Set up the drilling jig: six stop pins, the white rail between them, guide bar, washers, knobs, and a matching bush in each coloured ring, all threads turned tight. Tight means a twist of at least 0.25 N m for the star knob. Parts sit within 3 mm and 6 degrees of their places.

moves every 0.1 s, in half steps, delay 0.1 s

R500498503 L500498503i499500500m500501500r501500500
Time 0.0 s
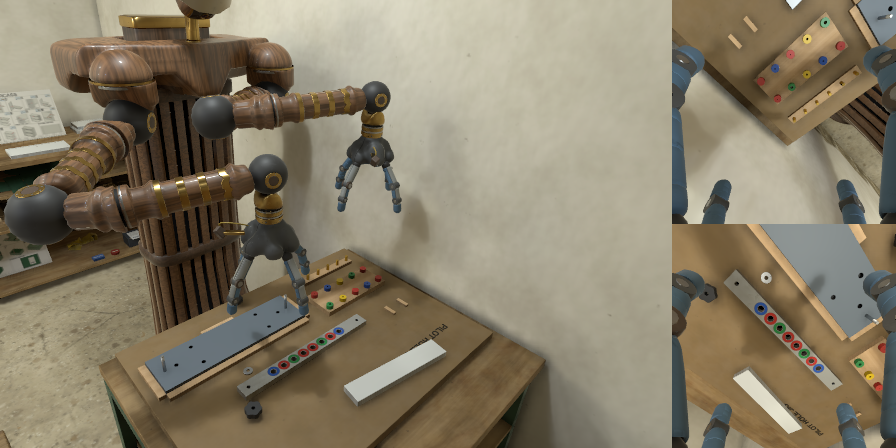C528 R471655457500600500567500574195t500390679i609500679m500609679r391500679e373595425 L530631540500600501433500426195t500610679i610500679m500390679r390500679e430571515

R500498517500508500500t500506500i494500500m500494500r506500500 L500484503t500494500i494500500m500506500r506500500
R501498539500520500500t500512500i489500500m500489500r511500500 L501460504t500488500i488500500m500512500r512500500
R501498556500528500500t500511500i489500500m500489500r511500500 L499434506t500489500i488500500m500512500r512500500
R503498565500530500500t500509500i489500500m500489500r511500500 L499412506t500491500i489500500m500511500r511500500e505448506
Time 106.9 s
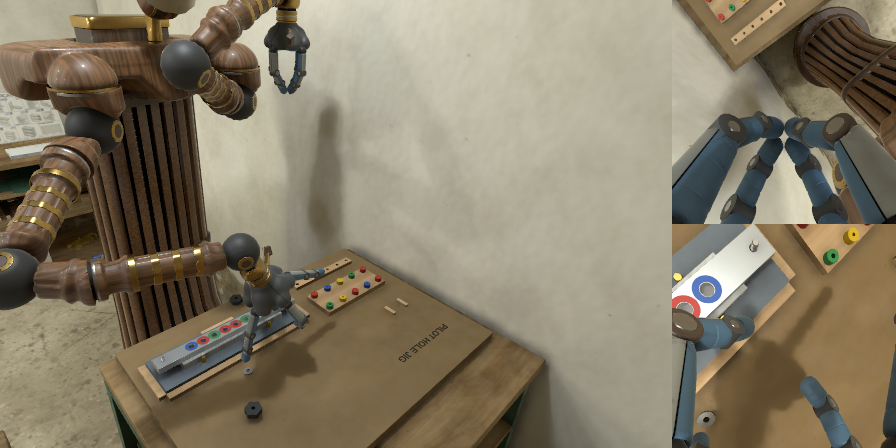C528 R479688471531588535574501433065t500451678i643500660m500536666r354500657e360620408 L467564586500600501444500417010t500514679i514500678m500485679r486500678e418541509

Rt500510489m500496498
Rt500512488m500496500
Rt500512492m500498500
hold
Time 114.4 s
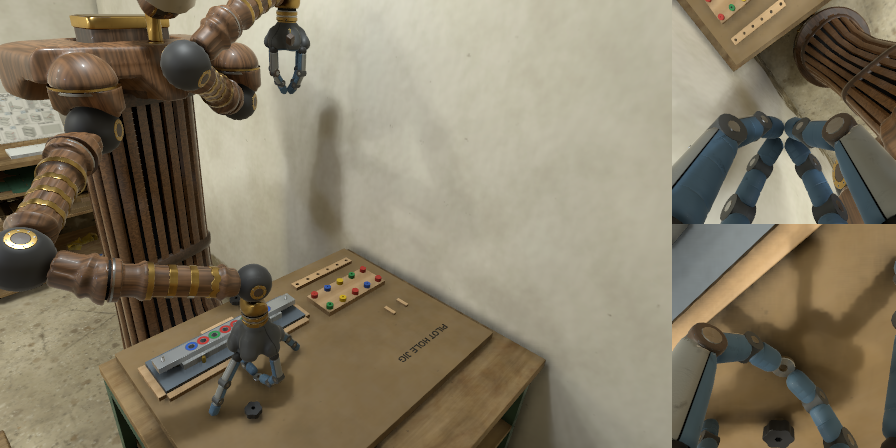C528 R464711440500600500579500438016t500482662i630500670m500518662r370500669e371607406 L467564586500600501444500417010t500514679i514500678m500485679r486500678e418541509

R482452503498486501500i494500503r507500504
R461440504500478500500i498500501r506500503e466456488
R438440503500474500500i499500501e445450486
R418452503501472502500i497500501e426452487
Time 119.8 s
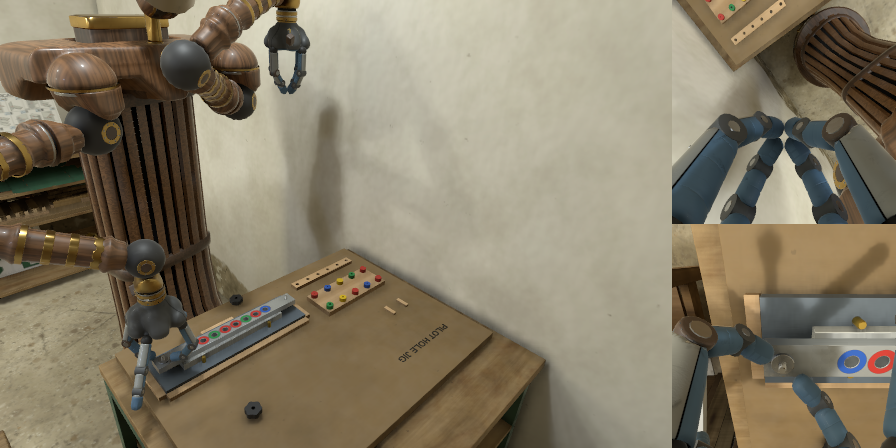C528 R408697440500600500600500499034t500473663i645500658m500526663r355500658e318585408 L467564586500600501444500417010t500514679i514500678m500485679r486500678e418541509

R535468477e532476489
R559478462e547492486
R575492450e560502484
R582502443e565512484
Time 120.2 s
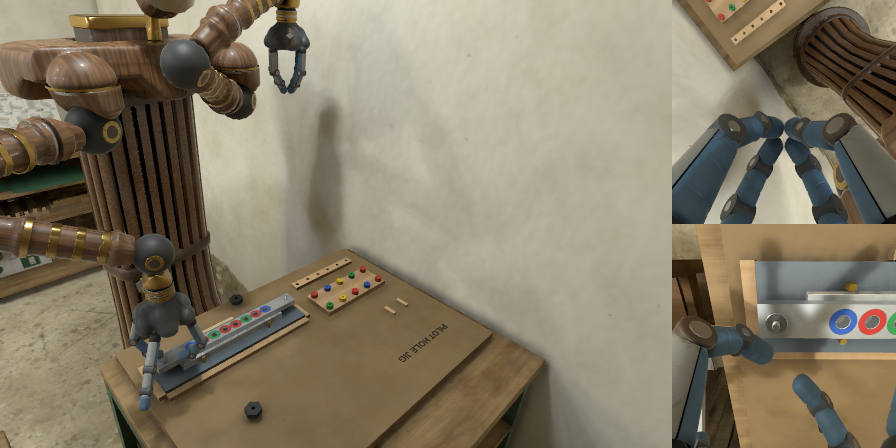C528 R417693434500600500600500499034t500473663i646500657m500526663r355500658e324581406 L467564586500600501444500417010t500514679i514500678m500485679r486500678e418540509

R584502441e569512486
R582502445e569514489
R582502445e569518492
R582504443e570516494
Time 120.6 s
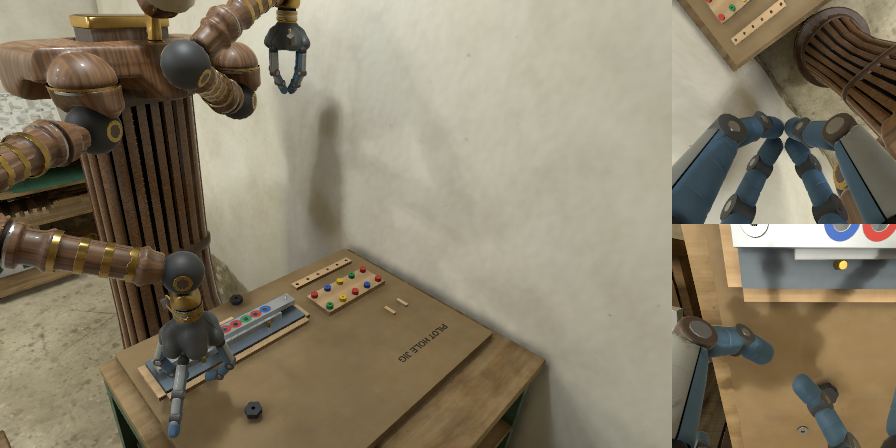C528 R438694418500600501600500499034t500473663i646500657m500526663r355500658e343584402 L467564586500600501444500417010t500514679i514500678m500485679r486500678e418540509

R583506444e574516496
R583504444
R584502441
R582502443e578518505
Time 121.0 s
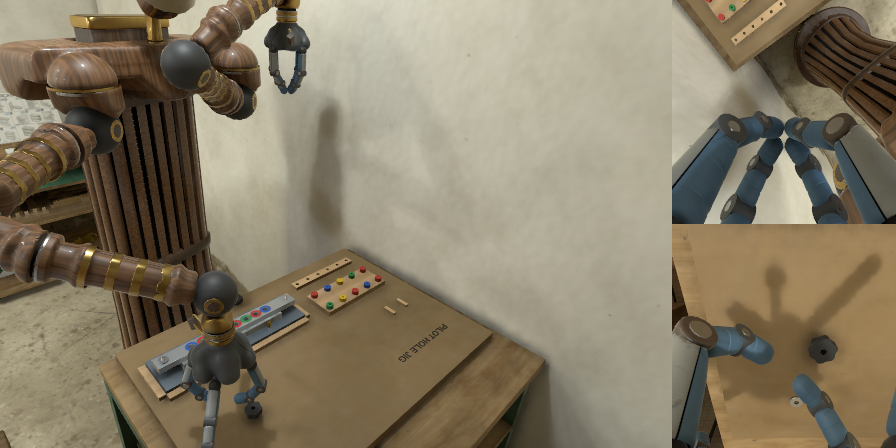C528 R458695405500600501600500499034t500473663i646500657m500526663r355500658e360588402 L467564586500600501444500417010t500514679i514500678m500485679r486500678e418540509

R583504444e583516509
R582510445e584526513
R575522447e585534517
R558534460
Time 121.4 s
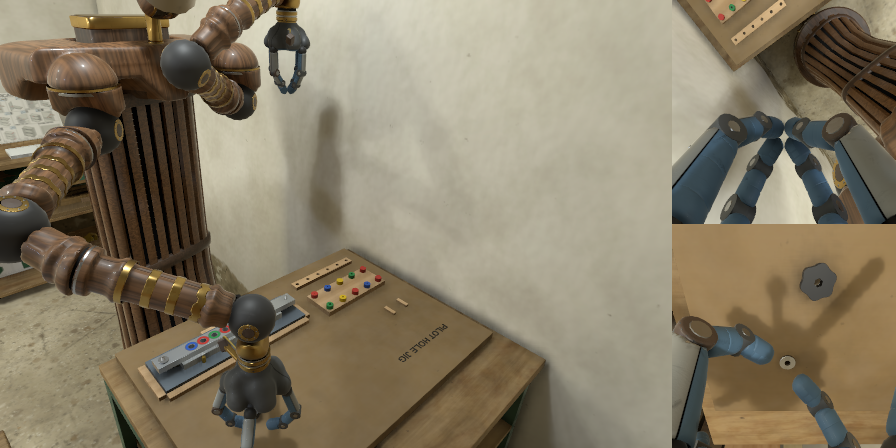C528 R474697393500600501600501499034t500473663i646500657m500526663r354500658e374591404 L467564586500600501444500417010t500514679i514500678m500485679r486500678e418540509

R532544479
R511536492
R499516498
hold
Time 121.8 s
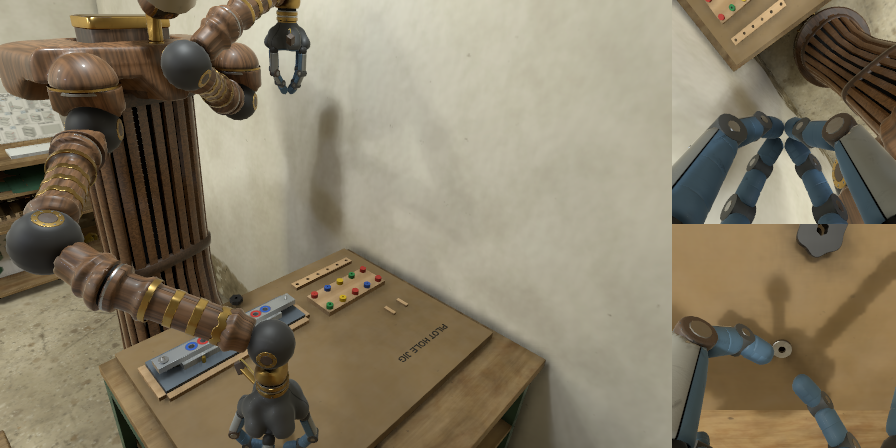C528 R480706388500600500600500499034t500473663i646500657m500526663r354500658e384599407 L467564586500600501444500417010t500514679i514500678m500485679r486500678e417540509

R498498504
hold
R500504503
R498512501
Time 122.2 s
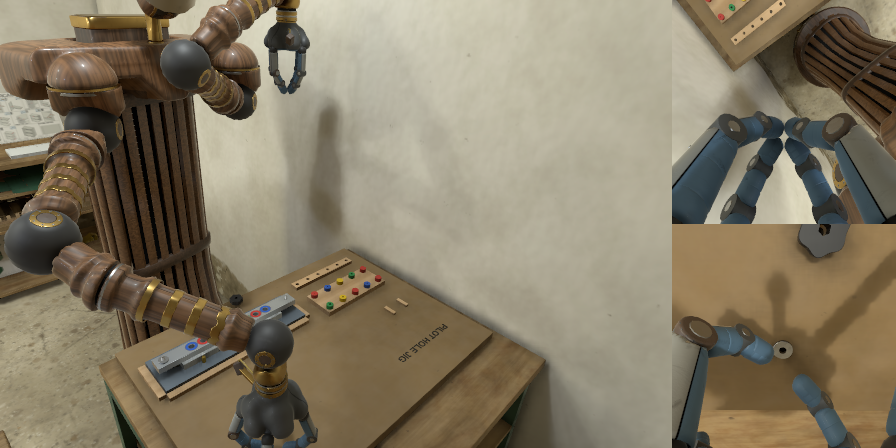C528 R480706389500600500600500499034t500473663i646500657m500526663r354500658e384599407 L467564586500600501444500417010t500514679i514500678m500485679r486500678e418540509

R498516501
R497518502
R500520503
R500522503e515512507
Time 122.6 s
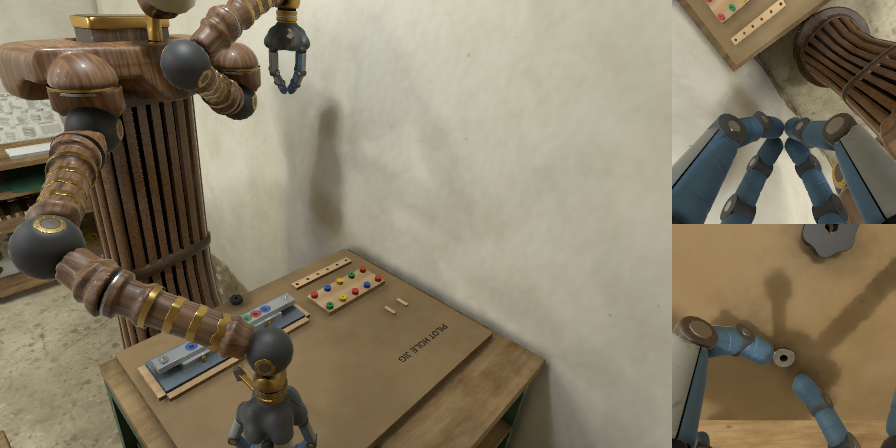C528 R480711388500600500600500499034t500473663i646500657m500526663r354500658e384602408 L467564586500600501444500417010t500514679i514500678m500485679r486500678e418540509

R500518503e516510505
R500510503
R498504504
hold
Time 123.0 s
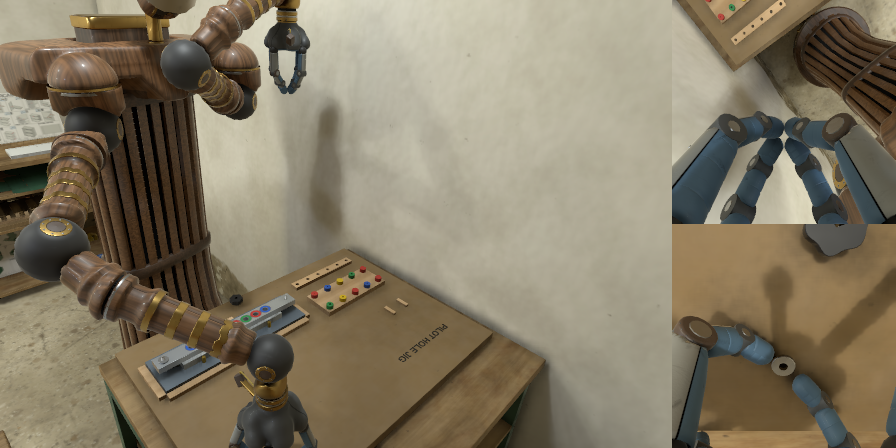C528 R480714388500600500600500499034t500473663i646500657m500527663r354500658e385603408 L467564586500600501444500417010t500514679i514500678m500485679r486500678e418540509

hold
Rt500502500m500497500
Rt500505500m500495500
hold
Rt500504500m500495500
Rt500504500m500495500
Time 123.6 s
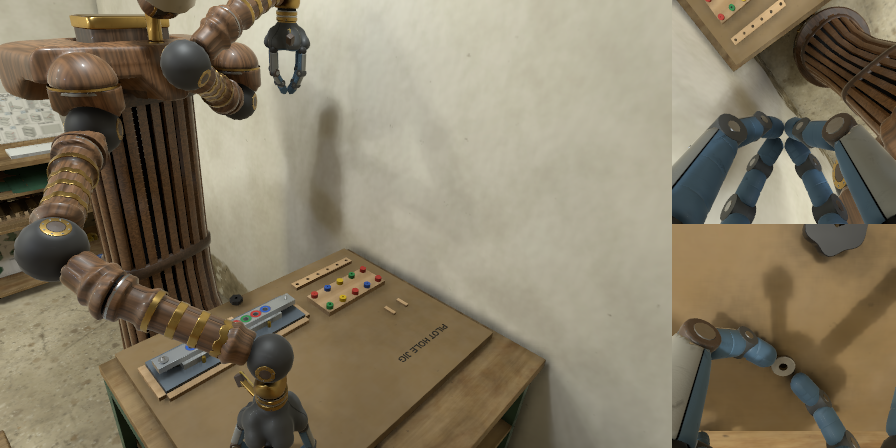C528 R480714388500600500600500499026t500477662i646500657m500523663r354500658e385603408 L467564586500600501444500417010t500514679i514500678m500485679r486500678e418540509

Rt500504500
Rt500504501m500495501
Rt500504501m500496501
R497502502t500500499m500499500
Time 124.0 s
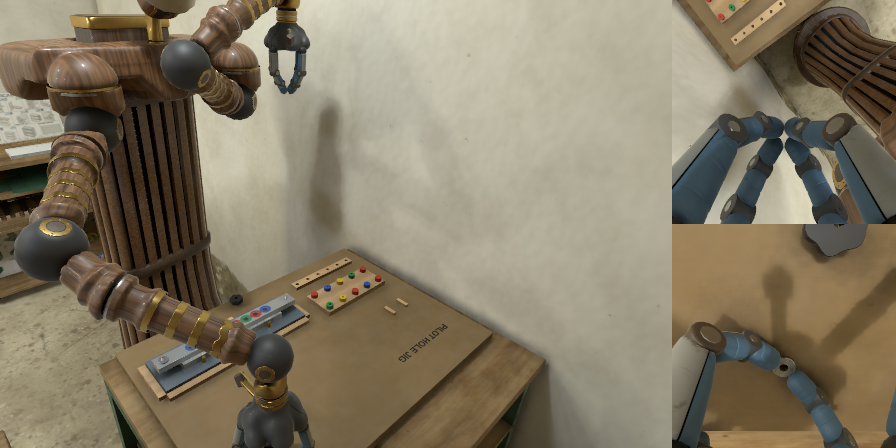C528 R480714388500600500600500499017t500482663i646500657m500518663r354500658e385603408 L467564586500600501444500417010t500514679i514500678m500485679r486500678e418540509

Rt500502498i496500503m500497497r503500503
Rt500502497i493500506m500495495r508500506
R497494502t500503498i492500506m500495497
R498486504i492500506r508500506
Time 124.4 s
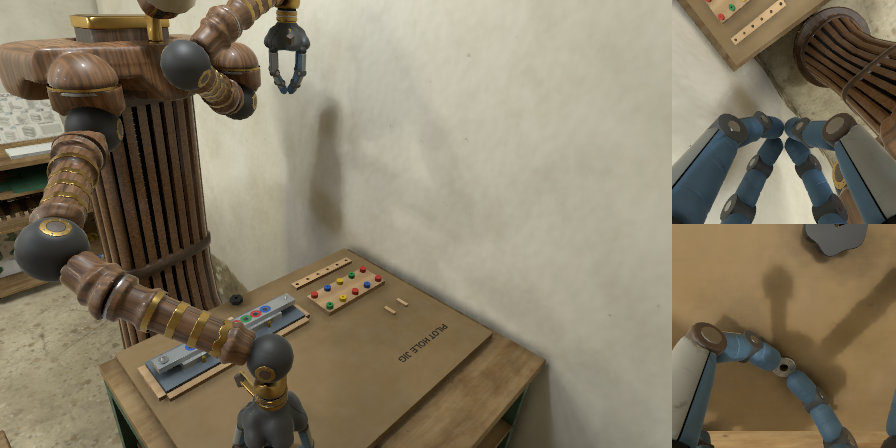C528 R480714388500600500600500499017t500482662i643500660m500518662r357500660e385603408 L467564586500600501444500417010t500514679i514500678m500485679r486500678e418541509

R500482503i492500506r508500506
R500478503i492500505r508500505
R500466503i492500505r508500505
R499452506i492500505r508500505
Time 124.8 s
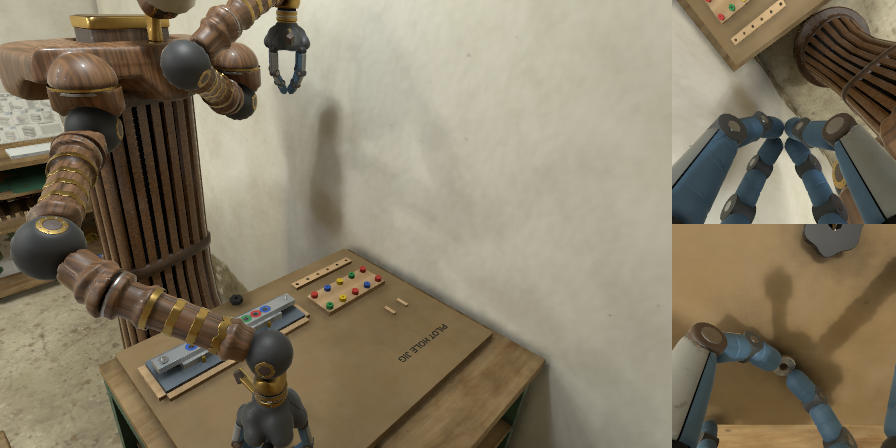C528 R480711388500600500600500499016t500482662i633500667m500518662r368500668e384601407 L467564586500600501444500417010t500514679i514500678m500485679r486500678e418540509

R499434523i494500504r507500504e497462492
R497424544i494500504r507500504e491454491
R495436571e492462493
R494458594e495476496
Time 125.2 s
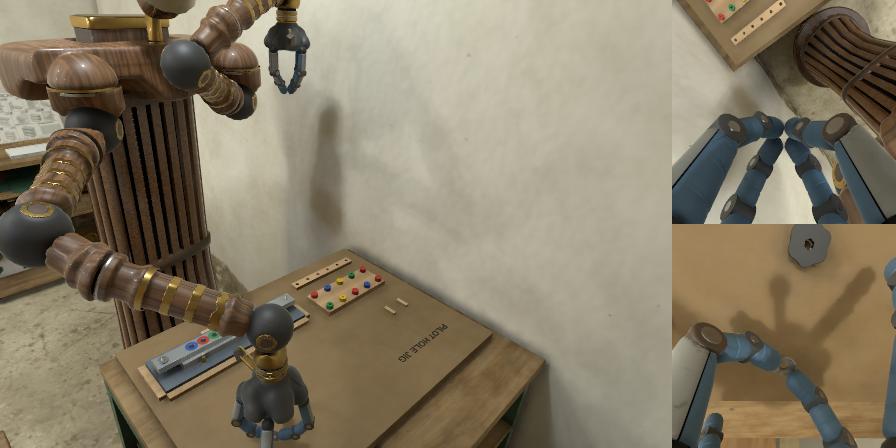C528 R480698393500600499600500499016t500482662i625500673m500518662r377500673e381593405 L467564586500600501444500417010t500514679i514500678m500485679r486500678e418540509

R494478604e504484499
R493488606
R495494608
R493494606
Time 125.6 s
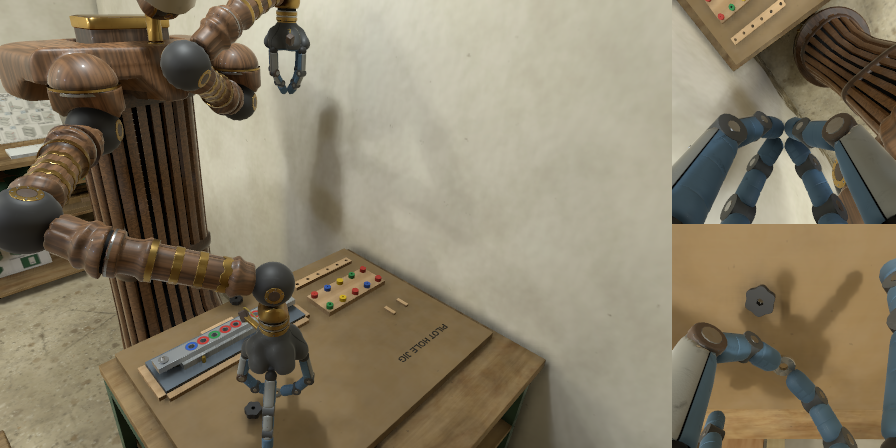C528 R479691418501600499600499499016t500482662i622500674m500518662r379500675e381587405 L467564586500600501444500417010t500514679i514500678m500485679r486500678e418541509

R493496606e528500507
R495496608e530496508
R495496608
R493496606
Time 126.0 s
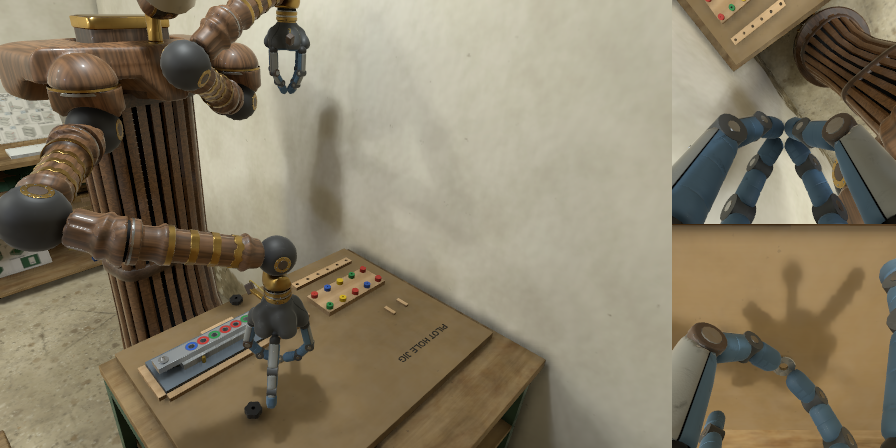C528 R477691441500600499600500499016t500482662i622500674m500518662r379500675e386587406 L467565586500600501444500417010t500514679i514500678m500485679r486500678e418541509

R493494606
R493496606e547508517
R493496609e555504522
R495496608
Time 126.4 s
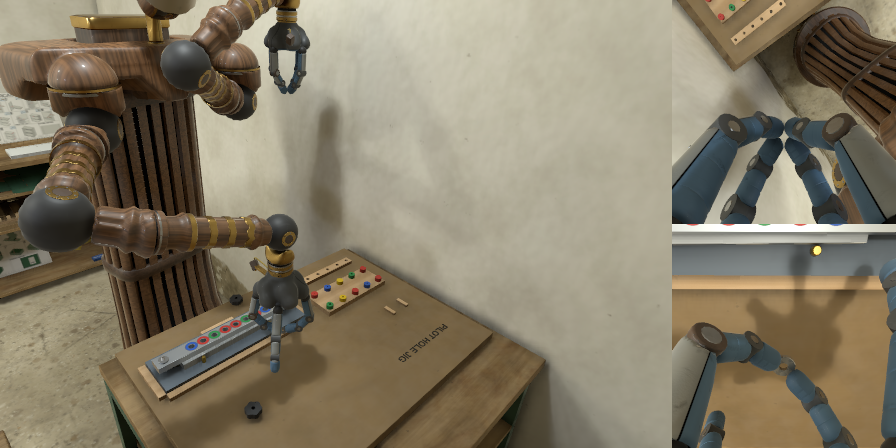C528 R476690462500600499600500499016t500482662i622500674m500518662r379500675e393588408 L467564586500600501444500417010t500514679i514500678m500485679r486500678e417541509

R493496606
R493496606e558514529
R493496606e566510536
R493496602
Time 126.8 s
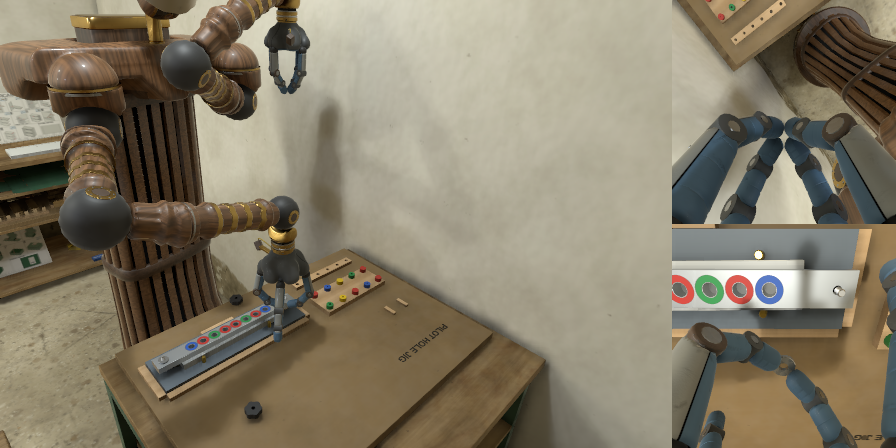C528 R475689488500600499600500499016t500482662i622500674m500518662r379500675e409591416 L467564586500600501444500417010t500514679i514500678m500485679r486500678e417541509

R494496584501498502500
R496496560
R498498534
hold
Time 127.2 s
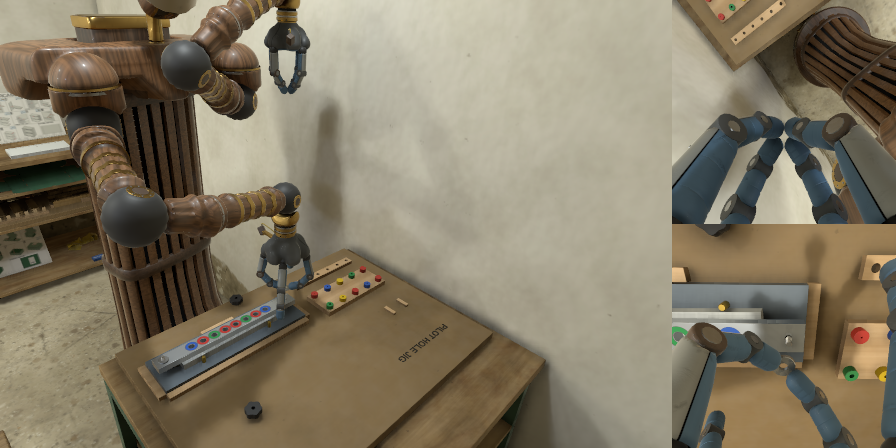C528 R474689503499600499600500499016t500482662i622500674m500518662r379500675e417593421 L467564586500600501444500417010t500514679i514500678m500485679r486500678e417541509

hold
R498498501
hold
R500504500
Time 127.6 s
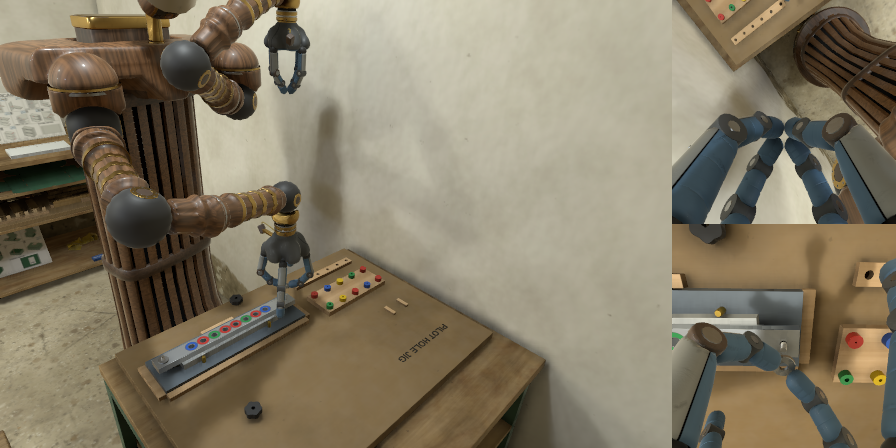C528 R474689504500600500600500499016t500482662i622500674m500518662r379500675e418593422 L467564586500600501444500417010t500514679i514500678m500485679r486500678e417541509

R500512500
R500518500
R501520502
R500520503e502510503
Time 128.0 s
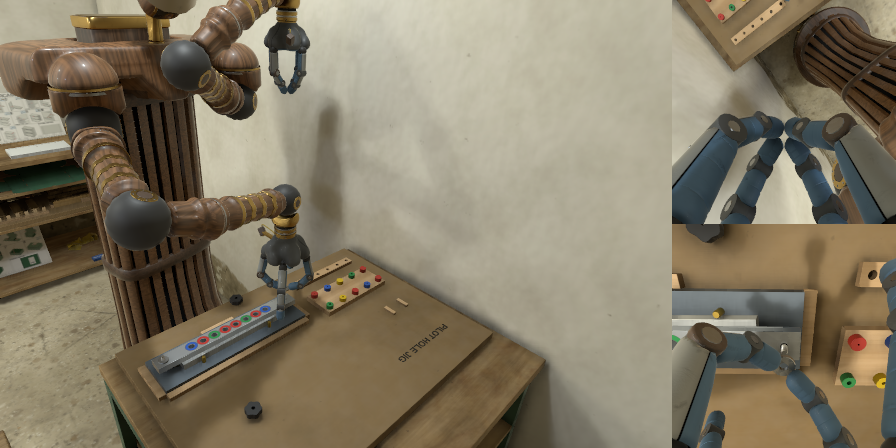C528 R474691504499600500600501499016t500482662i622500674m500518662r379500675e417595422 L467564586500600501444500417010t500514679i514500678m500485679r486500678e417541509

R498520504e501508502
R500514503e501506502
R500510503
R498508501
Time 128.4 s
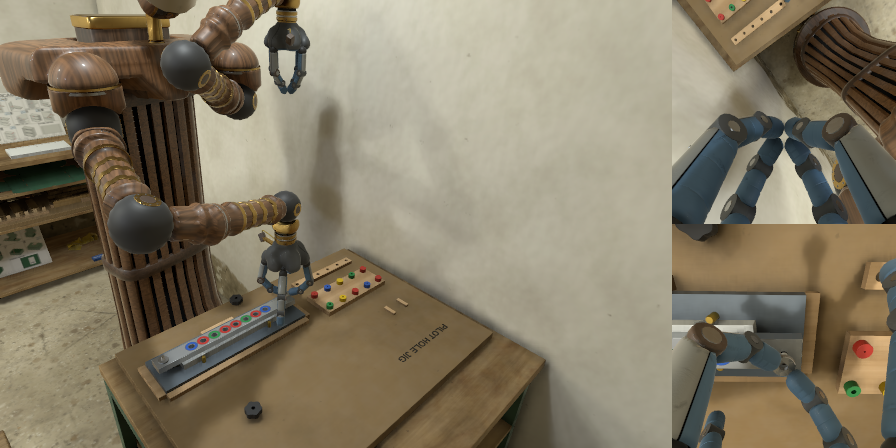C528 R474696504499600500600501499016t500482662i622500674m500518662r379500675e418597422 L467564586500600501444500417010t500514679i514500678m500485679r486500678e417541509

R498508501
R500504503
hold
hold
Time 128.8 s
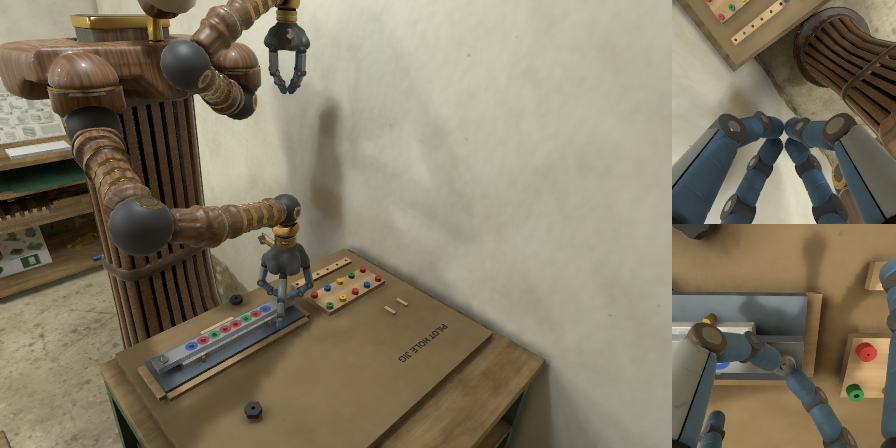C528 R474698504499600500600501499016t500482662i622500674m500518662r379500675e418598422 L467564586500600501444500417010t500514679i514500678m500485679r486500678e417541509

R500502503
R500506503
R500508503
R500508503
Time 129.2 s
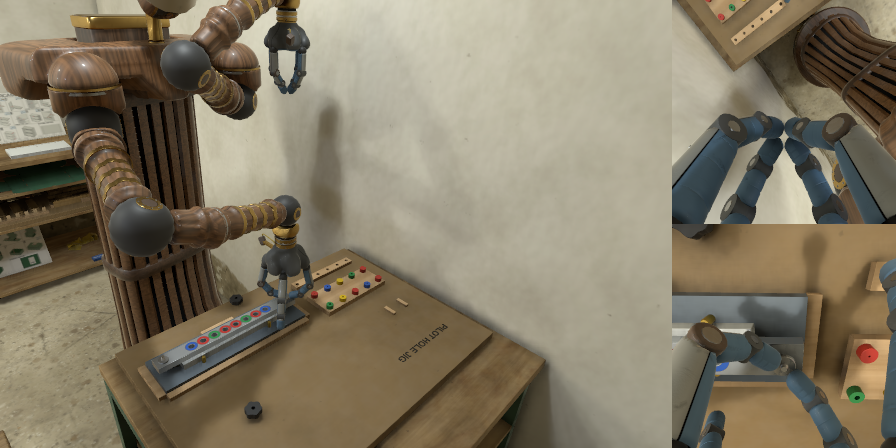C528 R474699504499600500600501499016t500482662i622500674m500518662r379500675e418599423 L467564586500600501444500417010t500514679i514500678m500485679r486500678e417541509

hold
hold
hold
Rt500501500i499500500m500498499
Rt500501500i500501500m500499500
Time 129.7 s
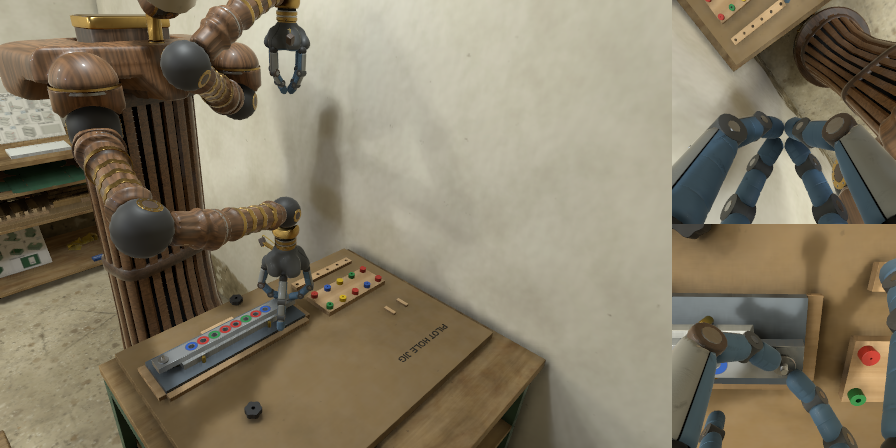C528 R474700504500600500600500499016t500482662i622500674m500518662r379500675e418599423 L467564586500600501444500417010t500514679i514500678m500485679r486500678e417541509

Rt500499500i501500500m500501500
Rt500498500i501500500m500502500
Rt500497500m500503500
Rt500493500i510500494m500508500r489500494
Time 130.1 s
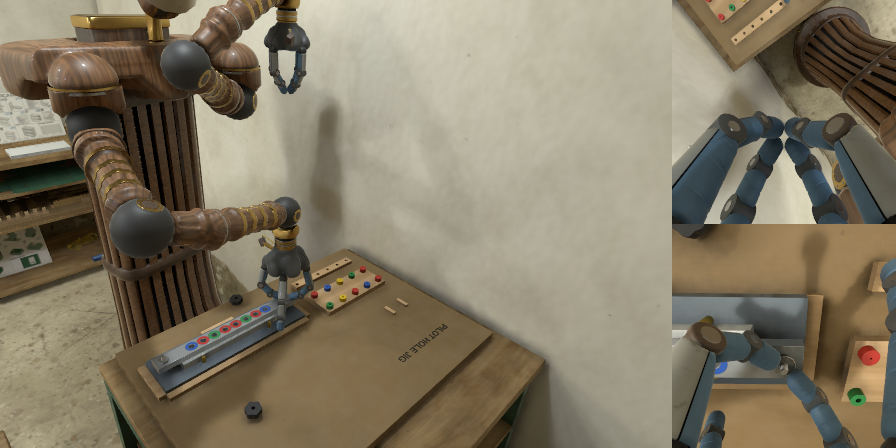C528 R474700504500600500600500499018t500481662i623500674m500519662r379500675e418599423 L467564586500600501444500417010t500514679i514500678m500485679r486500678e417541509

Ri515500490r484500490
Ri518500487r482500488
Ri513500490m500502501r486500489
Ri509500493r490500492
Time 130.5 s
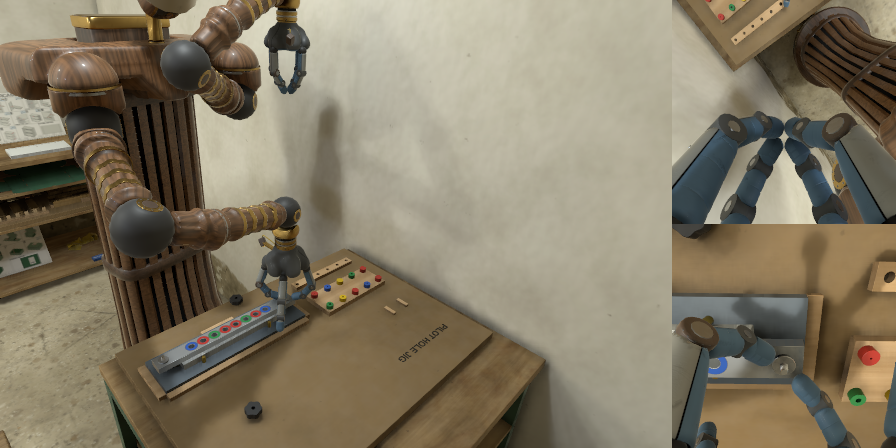C528 R474700504500600500600500499031t500474662i640500662m500526662r361500663e418599423 L467564586500600501444500417010t500514679i514500678m500485679r486500678e417541509

Ri505500496r494500495
hold
R500492503t500499501i501500499
R500478503r499500499
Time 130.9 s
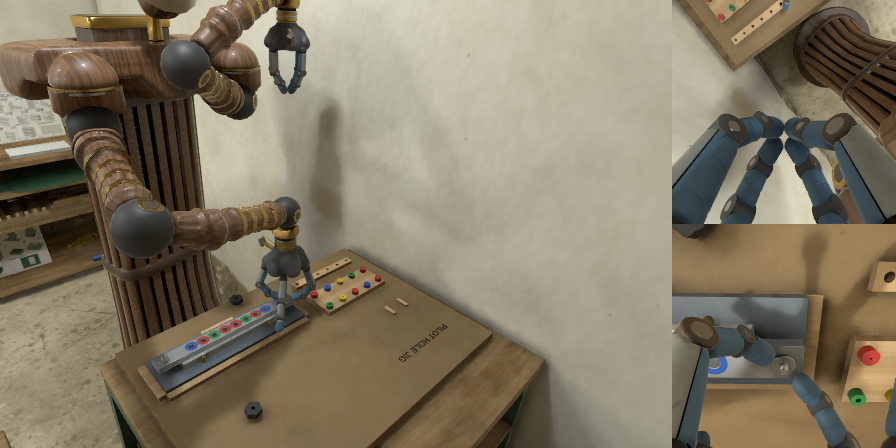C528 R474700504499600500600501499032t500474662i645500658m500526663r355500658e418599423 L467564586500600501444500417010t500514679i514500678m500485679r486500678e417541509

R500464503
R497454502
R497450502e498470494
R500452503e503466498
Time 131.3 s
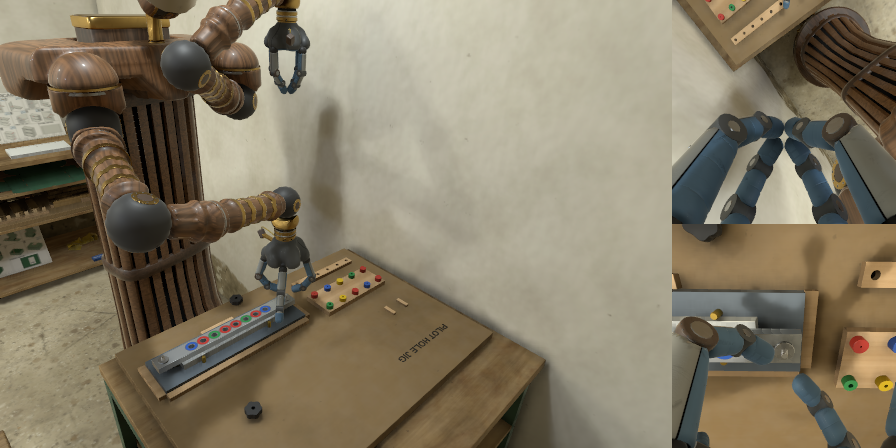C528 R474691504500600500600500499033t500474663i646500658m500526663r354500658e417596422 L467564586500600501444500417010t500514679i514500678m500485679r486500678e417541509

R501466504
R501484504
hold
hold
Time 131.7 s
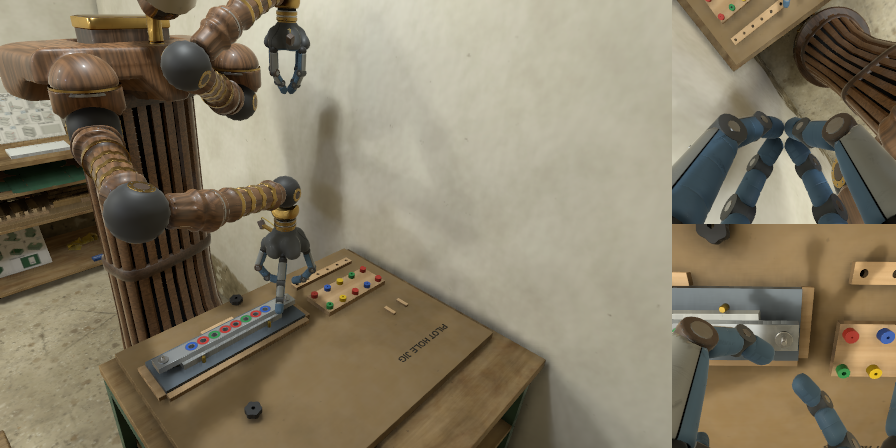C528 R474685504500600500600500500033t500474663i646500658m500526663r354500657e417591421 L467564586500600501444500417010t500514679i514500678m500485679r486500678e417541509

hold
Rt500497502i498500501m500504502r501500501
Rt500479513i490500508m500521513r510500508
Rt500453519i478500515m500545519r522500516
Rt500432513i470500517m500565514r531500518
